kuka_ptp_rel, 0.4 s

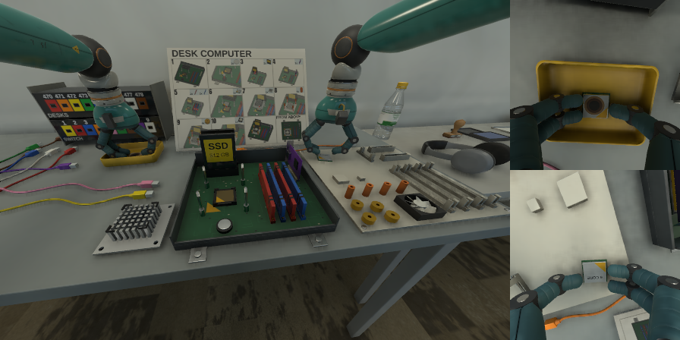R joints 87 51 -86 67 94 -72 -39, 580 -261 20, 0 0 -100, 31 95 0, 31, tips 0 -24 129, 12 24 131, -12 24 131. L joints 85 30 -71 24 -95 73 -76, 667 264 6, 9 1 -100, 6 -100 -1, 33, tips 0 27 130, 12 -23 131, -12 -23 131. Torso joints 467. Base. Head -8 33. Camera 196 -13 235, 83 -12 -54, -14 -99 0

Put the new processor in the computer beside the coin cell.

R: PTP_REL {A1 -1.02, A2 -0.87, A3 0.01, A4 -1.11, A5 -0.47, A6 0.83, A7 -0.38}
R: GRIP(31.3)
L: PTP_REL {A1 0.80, A2 2.70, A3 -0.11, A4 4.81, A5 -0.04, A6 1.73, A7 2.45}
L: GRIP(33.9)
L: SET_thumb({thumb_x 0.0, thumb_y -1.0, thumb_z -0.1})
